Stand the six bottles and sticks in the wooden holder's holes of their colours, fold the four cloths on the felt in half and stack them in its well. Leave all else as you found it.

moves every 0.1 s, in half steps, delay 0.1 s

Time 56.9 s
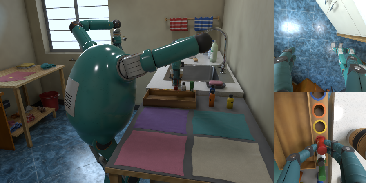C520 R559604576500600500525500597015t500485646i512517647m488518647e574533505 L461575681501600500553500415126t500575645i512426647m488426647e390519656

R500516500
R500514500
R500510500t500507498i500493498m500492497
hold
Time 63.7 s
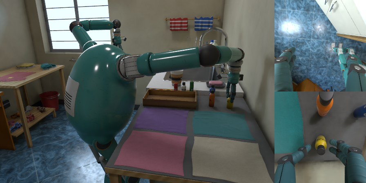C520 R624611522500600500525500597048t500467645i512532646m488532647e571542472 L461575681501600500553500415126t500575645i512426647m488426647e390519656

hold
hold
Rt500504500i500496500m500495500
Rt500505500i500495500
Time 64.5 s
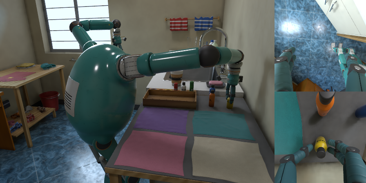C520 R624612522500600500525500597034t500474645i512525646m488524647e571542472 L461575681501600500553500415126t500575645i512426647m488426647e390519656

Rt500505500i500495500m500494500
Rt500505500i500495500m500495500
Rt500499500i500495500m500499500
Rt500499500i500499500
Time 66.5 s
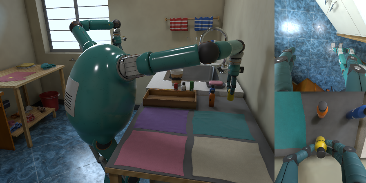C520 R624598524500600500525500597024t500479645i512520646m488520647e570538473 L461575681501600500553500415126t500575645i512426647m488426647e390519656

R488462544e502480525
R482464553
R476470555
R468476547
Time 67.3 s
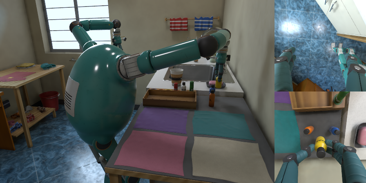C520 R610587543500600500525500597024t500479645i512520646m488520647e571532480 L461575681501600500553500415126t500575645i512426647m488426647e390519656

R433494527e494486494
R433496525e495486498
R432500523e494486496
R431504520e497494497
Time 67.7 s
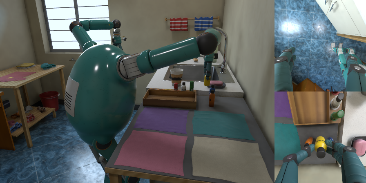C520 R595587549500600500525500597024t500479645i512520646m488520647e570529479 L461576681501600500553500415126t500575645i512426647m488426647e391519656

R431506520e498494501
R431508520
R432512519
R433510521
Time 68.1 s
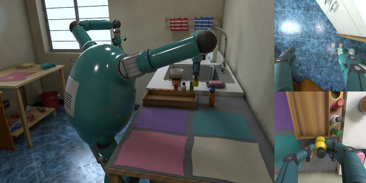C520 R580588553500600500525500597024t500479645i512520646m488520647e570528480 L461575681501600500553500415126t500575645i512426647m488426647e390519656

R432510519
R434510518
R437510520
R439508521
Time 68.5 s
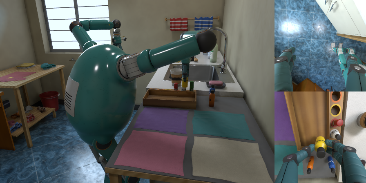C520 R565591557501600500525500597024t500479645i512520646m488520647e571528484 L461575681501600500553500415126t500575645i512426647m488426647e390519656

R440508523
R442508528
R447506535e502490550
R455506541e501490557
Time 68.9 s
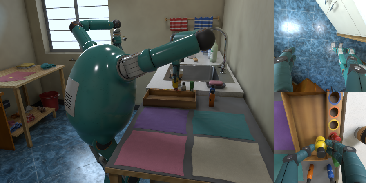C520 R553592564501600500525500597024t500479645i512520646m488520647e571526493 L461575681501600500553500415126t500575645i512426647m488426647e390519656

R464508542e501494552
R476508542
R489508542
R497512541
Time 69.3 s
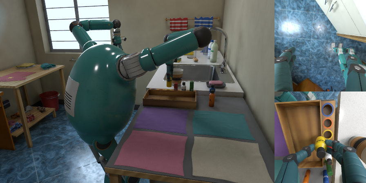C520 R547594573500600500525500597024t500479645i512520646m488520647e572526504 L461575681501600500553500415126t500575645i512426647m488426647e390519656

R504514541
R505516526
R501520510
R501524502
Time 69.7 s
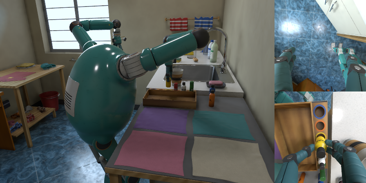C520 R547598579500600500525500597024t500479645i512520646m488520647e572529510 L461575681501600500553500415126t500575645i512426647m488426647e390519656

R500526500
R499516498
hold
Ri500492497m500491497
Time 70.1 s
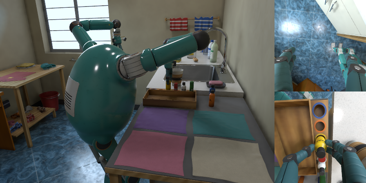C520 R547602579500600500525500597024t500479645i512520646m488520647e573530510 L461575681501600500553500415126t500575645i512426647m488426647e390519656

hold
R500500500
R499502503
R499504503
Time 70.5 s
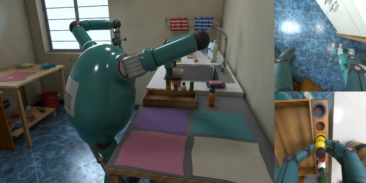C520 R547602579500600500525500597024t500478645i512519646m488520647e573531511 L461575681501600500553500415126t500575645i512426647m488426647e390519656

R498506501
R500508500
R500512500
R500516500
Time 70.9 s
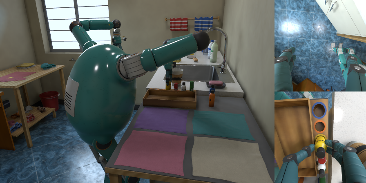C520 R547604579500600500525500597024t500478645i512519646m488520647e573532511 L461575681501600500553500415126t500575645i512426647m488426647e390519656

R500518500
R500518500
R500518500
R500516500
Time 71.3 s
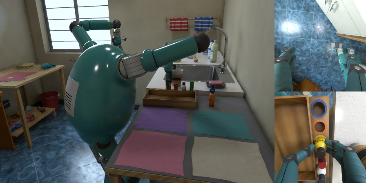C520 R547608579500600500525500597024t500478645i512519646m488520647e573534512 L461575681501600500553500415126t500575645i512426647m488426647e390519656

R500512500e499500504
R500510500
hold
hold
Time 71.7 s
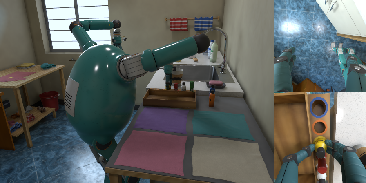C520 R547610580500600500525500597024t500478645i512519646m488520647e573534512 L461575681501600500553500415126t500575645i512426647m488426647e390519656

hold
Rt500508497i500495498m500493498
R500500500t500503499i500498499m500498499
Rt500499500i500501500m500501500
Rt500498500i500502500m500502500
Rt500497500i500503500m500503500
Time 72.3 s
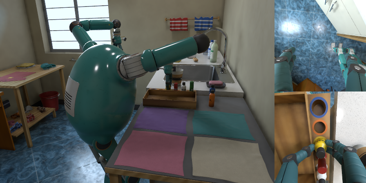C520 R547610579500600500525500597027t500477645i512521646m488521647e573534512 L461575681501600500553500415126t500575645i512426647m488426647e390519656

Rt500496500i500504500m500504500
Rt500493500i500507500m500508500
Rm500506500
hold
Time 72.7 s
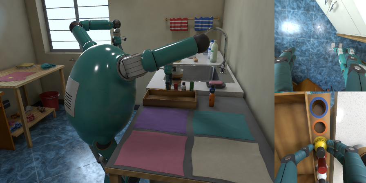C520 R547610579500600500525500597038t500471646i512526646m488527647e573534512 L461575681501600500553500415126t500575645i512426647m488426647e390519656

Rt500499500i500503501
R500498500
R500488500i500501500
R500476500
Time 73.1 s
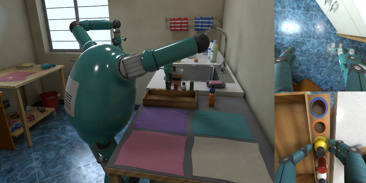C520 R547609579500600500525500597043t500469645i512530647m488529647e573534512 L461575681501600500553500415126t500575645i512426647m488426647e391519656

R500466500
R500460500
R500456500
R500456500
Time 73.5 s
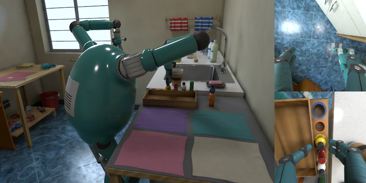C520 R547600579500600500525500597043t500469645i512530646m488529647e572530510 L461575681501600500553500415126t500575645i512426647m488426647e390519656

R500462500
R500472500
R500486500
R500496500
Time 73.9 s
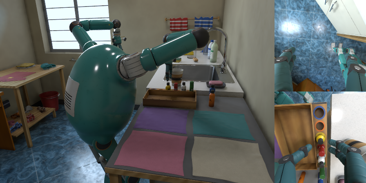C520 R547594579500600500525500597043t500469645i512530646m488529647e572527510 L461575681501600500553500415126t500575645i512426647m488426647e390519656

hold
hold
R511498490t500499500i500501500m500501500e498492488
R523494480
R532492470
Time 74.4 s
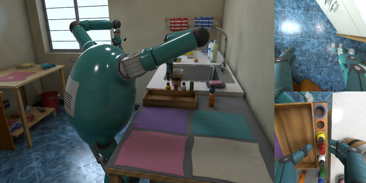C520 R550593577500600500525500597044t500469645i512530646m488530647e571526507 L461575681501600500553499415126t500575645i512426647m488426647e390519656

R538492462
R545492457
R550492453
R556492449
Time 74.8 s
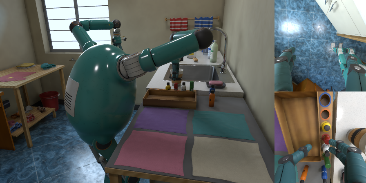C520 R559592568500600500525500597045t500468645i512530646m488530647e572527495 L461575681501600500553499415126t500575645i512426647m488426647e390519656

R560492446
R563496444e491502442
R565498444e489502443
R565500444e489506449
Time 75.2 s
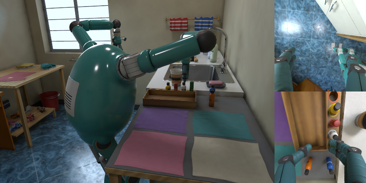C520 R573590556500600500525500597045t500468645i512530646m488530647e570528481 L461575681501600500553499415126t500575645i512426647m488426647e390519656

R565502444
R564500446
R563504449
R562504451
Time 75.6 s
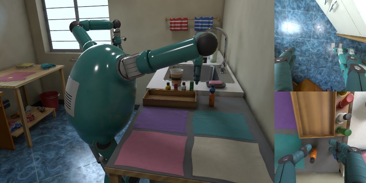C520 R587591543500600500525500597045t500468645i512530646m488530647e568531472 L461575681501600500553500415126t500575645i512426647m488426647e390519656

R557504455
R550504462
R545506465
R539506472
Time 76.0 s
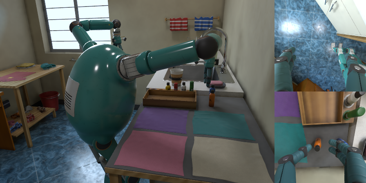C520 R598592534500600500525500597045t500468645i512530646m488530647e567533467 L461575681501600500553500415126t500575645i512426647m488426647e390519656

R530504477e495494491
R517502488e497494497
hold
hold
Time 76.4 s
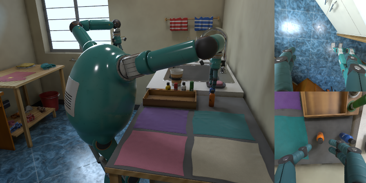C520 R602593531500600500525500597045t500468645i512530646m488530647e566533467 L461576681501600500553499415126t500575645i512426647m488426647e391519656

hold
R497508499
R497518499
R497526499
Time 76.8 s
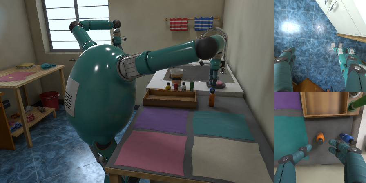C520 R602595531500600500525500597045t500468645i512530646m488530647e566533466 L461575681501600500553500415126t500575645i512426647m488426647e390519656

R497532499
R497536499
R500536500
R500536500
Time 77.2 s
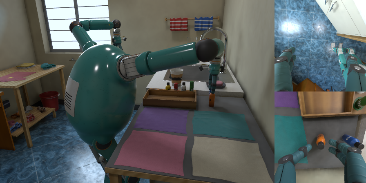C520 R602602531500600500525500597045t500468645i512530646m488530647e567535466 L461575681501600500553500415126t500575645i512426647m488426647e390519656

R500534500
R500528500
R500520500
R500510500
